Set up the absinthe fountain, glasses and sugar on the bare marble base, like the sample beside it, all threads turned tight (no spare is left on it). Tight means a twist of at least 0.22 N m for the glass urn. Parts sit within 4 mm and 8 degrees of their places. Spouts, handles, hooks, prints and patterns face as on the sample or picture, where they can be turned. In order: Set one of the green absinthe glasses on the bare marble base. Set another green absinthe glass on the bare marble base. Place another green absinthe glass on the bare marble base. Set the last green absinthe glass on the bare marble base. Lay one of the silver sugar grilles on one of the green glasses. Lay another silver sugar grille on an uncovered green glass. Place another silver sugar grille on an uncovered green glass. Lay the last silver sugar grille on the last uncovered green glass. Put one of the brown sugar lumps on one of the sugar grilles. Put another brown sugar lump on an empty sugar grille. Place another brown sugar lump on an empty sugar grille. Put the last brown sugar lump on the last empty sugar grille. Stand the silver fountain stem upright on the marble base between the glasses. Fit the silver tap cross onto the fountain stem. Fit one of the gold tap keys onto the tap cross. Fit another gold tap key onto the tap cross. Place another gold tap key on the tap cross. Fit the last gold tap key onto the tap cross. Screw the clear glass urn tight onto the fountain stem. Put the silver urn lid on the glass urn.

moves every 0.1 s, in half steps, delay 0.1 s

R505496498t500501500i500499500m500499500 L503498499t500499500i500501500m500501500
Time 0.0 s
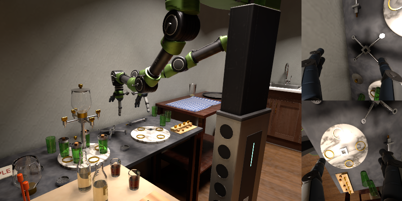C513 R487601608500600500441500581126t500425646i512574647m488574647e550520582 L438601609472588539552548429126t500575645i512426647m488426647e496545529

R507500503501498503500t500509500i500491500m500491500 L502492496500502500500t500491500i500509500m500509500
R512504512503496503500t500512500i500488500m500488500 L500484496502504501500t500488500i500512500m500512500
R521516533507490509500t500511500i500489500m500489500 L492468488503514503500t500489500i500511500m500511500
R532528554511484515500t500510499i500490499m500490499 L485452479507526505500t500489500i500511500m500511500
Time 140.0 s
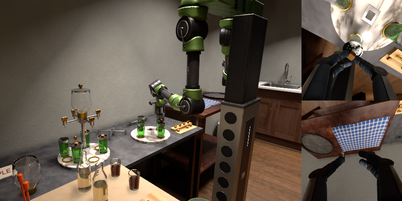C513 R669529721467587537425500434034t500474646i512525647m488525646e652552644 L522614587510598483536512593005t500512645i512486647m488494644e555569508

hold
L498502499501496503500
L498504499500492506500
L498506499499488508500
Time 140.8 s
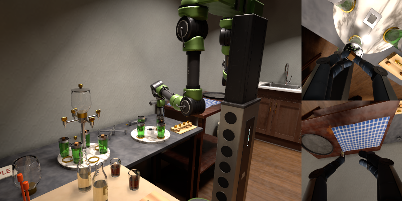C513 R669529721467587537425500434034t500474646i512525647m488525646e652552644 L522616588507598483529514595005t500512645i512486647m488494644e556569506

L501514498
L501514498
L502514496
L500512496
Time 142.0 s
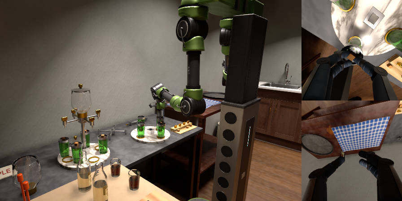C513 R669529721467587537425500434034t500474646i512525647m488525646e652552644 L522620588507598483529514595005t500512645i512486647m488494644e556569506

L499498497t500502500i500499500m500498500
Lt500503500i500498500m500497500
L499494497t500503500i500497500m500496500
L501488498
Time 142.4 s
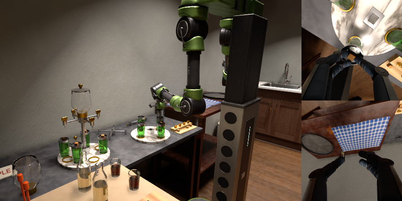C513 R669530721467587537425500434034t500474646i512525647m488525646e652552644 L522620588507598483529515595010t500515645i512484647m488492644e556569506

L501482498i500499500m500497501
L501474498t500501500m500496502
L499472497m500495502
L500474496i500501500m500495502
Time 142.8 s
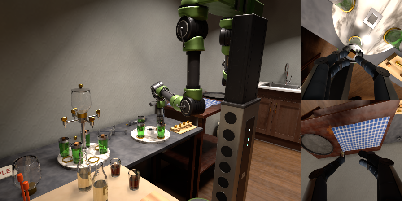C513 R669529721467587537425500434034t500474646i512525647m488525646e652552644 L522617588507598483529514595014t500517646i512482647m488488645e556569506

L500482496i500501499
hold
L501494498
Lm500499500
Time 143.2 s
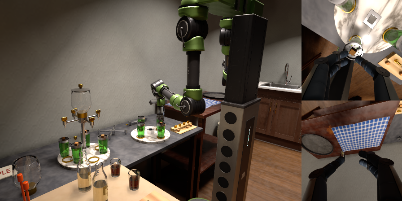C513 R669529721467587537425500434034t500474646i512525647m488525646e652552644 L522614587507598483529514595016t500517646i512484646m488485647e556569506

L501498498
hold
hold
hold
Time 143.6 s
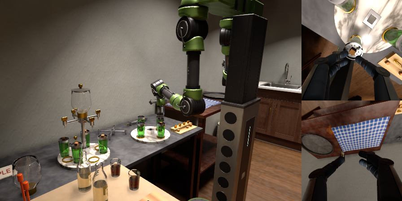C513 R669530721467587537425500434034t500474646i512525647m488525646e652552644 L522614588507598483529514595016t500517646i512484646m488484647e556569506

L500500496
hold
hold
L504494502t500504500i500496500m500496500
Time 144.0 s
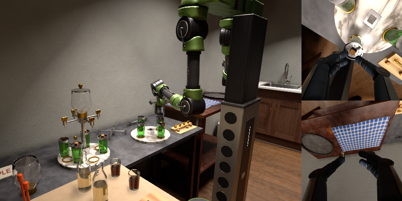C513 R669529721467587537425500434034t500474646i512525647m488525646e652552644 L522614587507598483529514595016t500517646i512484646m488484647e556569506

L511490509500502500500
L529486525500508500500
L547486543501512498500
L567494563501518498500
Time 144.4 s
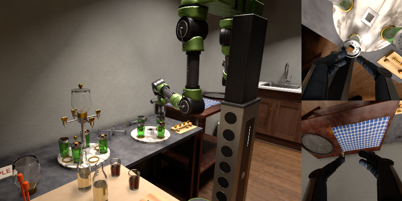C513 R669529721467587537425500434034t500474646i512525647m488525646e652552644 L523613589507598483530515594023t500521646i512480646m488480647e555569507

L583504578501522498500
L592518586501524498500
L595528589502524496500
L596538592502524496500
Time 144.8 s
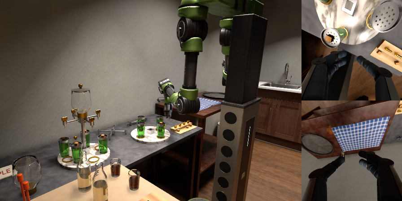C513 R669530721467587537425500434034t500474646i512525647m488525646e652552644 L537613602505598482542515590024t500521646i512480646m488480647e551569513

L595544589502524496500
L595548589502524496500
L593550588502524496500
L593552588502524496500
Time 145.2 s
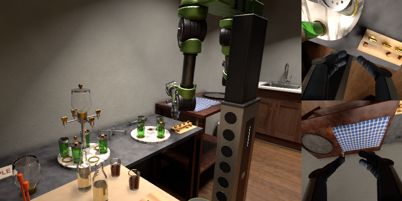C513 R669529721467587537425500434034t500474646i512525647m488525646e652552644 L552621617504598481553514583024t500521646i512480646m488480647e549569525

L591554588502524496500
L590558585502524496500
L587560582502524496500
L579560572502520496500
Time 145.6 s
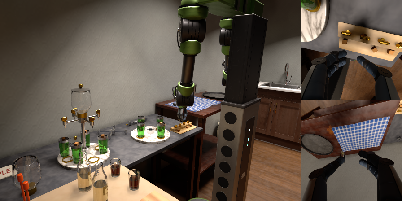C513 R669530721467587537425500434034t500474646i512525647m488525646e652552644 L567630631503598480564514575024t500521646i512480646m488480647e551566541

L566556560501516498500
L547544543503512499500
L530530527503508499500
L516516513
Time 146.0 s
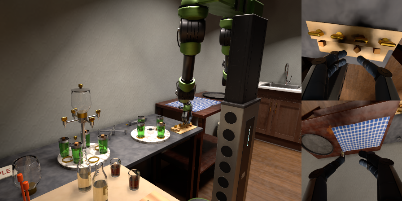C513 R669530721467587537425500434034t500474646i512525647m488525646e652552644 L577638641501598480571513569024t500521646i512480646m488480647e554560556

hold
hold
hold
hold
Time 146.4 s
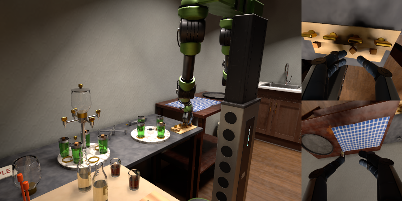C513 R669529720467587537425500434034t500474646i512525647m488525646e652552644 L578640642502598480572512568024t500521646i512480646m488480647e555559559

hold
L499504497
L499508497
L501512498
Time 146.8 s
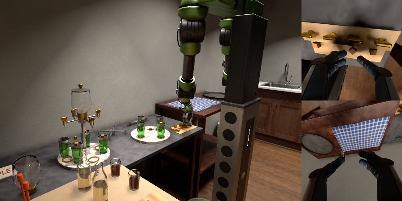C513 R669530721467587537425500434034t500474646i512525647m488525646e652552644 L578640642502598480572512568024t500521646i512480646m488480647e555559559

L501514498
L501514498
L501514498
L501514498500502500500
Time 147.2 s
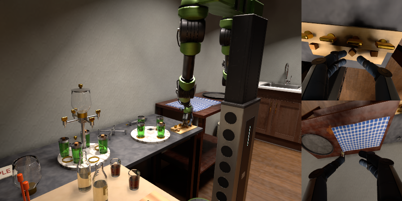C513 R669529721467587537425500434034t500474646i512525647m488525646e652552644 L578643643502598480572512568024t500521646i512480646m488480647e555558560

L501514498
L501514498
L499514497
hold
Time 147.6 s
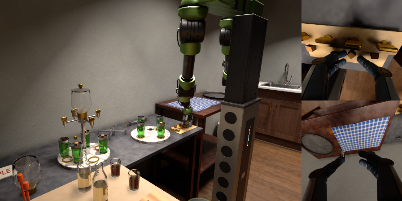C513 R669530721467587537425500434034t500474646i512525647m488525646e652552644 L578645643502598480573512568024t500521646i512480646m488480647e556557561

L499504497
hold
hold
Lt500495500i500504500m500505500
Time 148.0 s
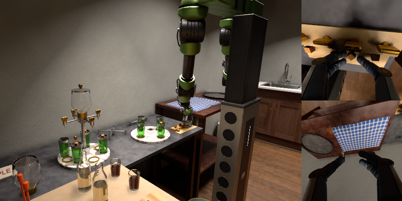C513 R669530721467587537425500434034t500474646i512525647m488525646e652552644 L578646643502598480573512568024t500521646i512480646m488480647e556557562

hold
Lt500495500i500504500m500505500
Lt500495500i500504500m500505500
Lt500495500i500504500m500505500
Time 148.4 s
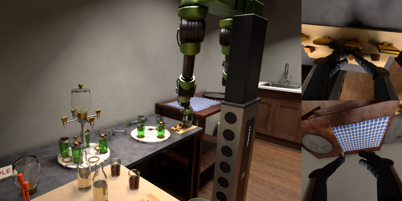C513 R669530721467587537425500434034t500474646i512525647m488525646e652552644 L578646643502598480573512568015t500516646i512484646m488485647e556557562

Li500504500
Lt500498499i500502499m500501499
Lt500494497i500505498m500503498
Lt500490495i500508497m500506497
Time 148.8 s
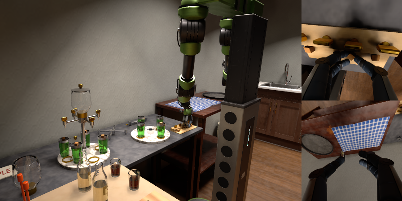C513 R669530721467587537425500434034t500474646i512525647m488525646e652552644 L578646643502598480573512568010t500513646i512485647m488489646e556557562

Li500509497
Li500510497m500505499
L501494498i500511496m500503499
L499484497
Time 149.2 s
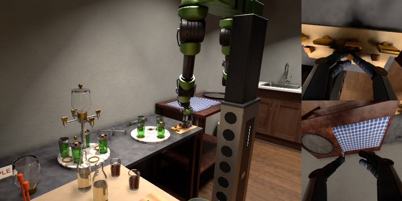C513 R669530721467587537425500434034t500474646i512525647m488525646e652552644 L578646643502598480573512568005t500511644i512484647m488493645e556557562

L497468497
L493450495
L482430492500498500500t500494498i500510496m500501500
L465412490500494500500t500496499i500509497m500499500
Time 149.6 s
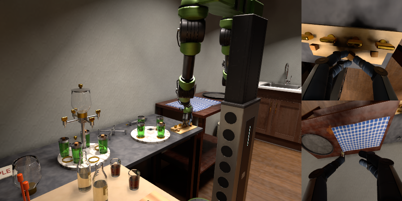C513 R669530721467587537425500434034t500474646i512525647m488525646e652552644 L578641643502598480573512568005t500511644i512484647m488493644e555558560

L443406485500492500500
L423404481500488500500t500494498m500501499
L404414475500486500500t500493497i500510496
L390422472500484500500t500492497i500511496m500503499
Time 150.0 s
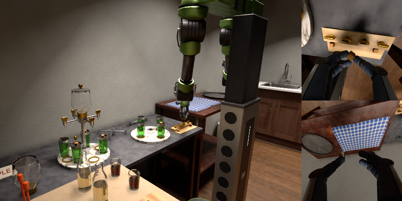C513 R669529721467587537425500434034t500474646i512525647m488525646e652552644 L569627641503598481569512571005t500511645i512485647m488493644e552561553

L381434468500484500500
L377442468500484500500
L373450467499482502500
L370458468499482502500
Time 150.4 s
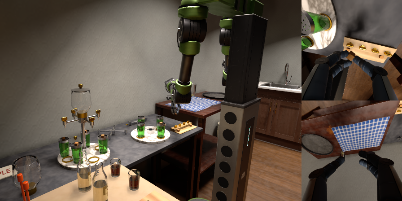C513 R669529721467587537425500434034t500474646i512525647m488525646e652552644 L550616637505598482563511577005t500511644i512485647m488494644e547564548

L369464467499482502500
L367470466500482500500
L365474466500480500500
L365480466499480502500
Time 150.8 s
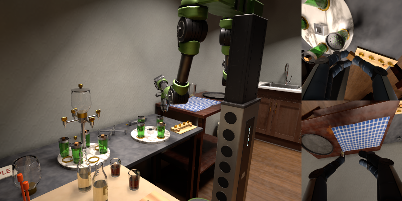C513 R669529721467587537425500434034t500474646i512525647m488525646e652552644 L529611632507598482554511583005t500511644i512485647m488494644e542564545

L364484467499480502500
L365490466499482502500
L367500466500482500500
L371510466500482500500
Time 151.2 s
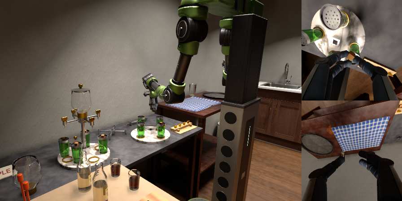C513 R669529721467587537425500434034t500474646i512525647m488525646e652552644 L507608627509598483545511589005t500511644i512485647m488494644e536563545

L385520470499484502500i500512495
L404528475499486502500
L434528481
L460524488
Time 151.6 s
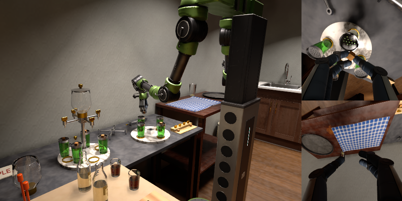C513 R669529721467587537425500434034t500474646i512525647m488525646e652552644 L489612623510598483537512592005t500511644i512485646m488494644e529562546

L480514492
hold
hold
L499500497500498500500
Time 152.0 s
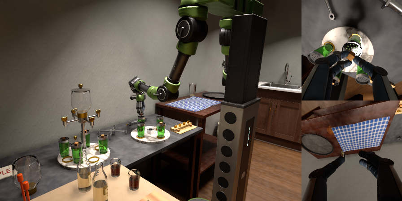C513 R669530721467587537425500434034t500474646i512525647m488525646e652552644 L486614622510598483536512593005t500511644i512485646m488494644e527561546

hold
hold
hold
L501500498501498503500
